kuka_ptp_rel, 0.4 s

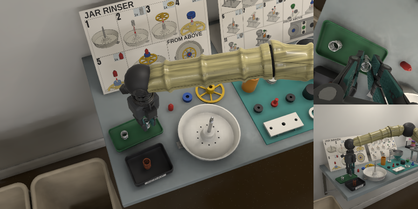R joints 118 2 57 69 -51 -75 53, 844 147 54, 1 0 -100, 0 -100 0, 20. Torso joints 431. Camera 416 369 975, 43 -27 -86, -57 -82 -3

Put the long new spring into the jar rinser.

PTP_REL {A1 3.29, A2 1.15, A3 2.50, A4 -0.62, A5 0.98, A6 -4.83, A7 -2.40}
GRIP(12.0)
SET_torso({t1 1.4})
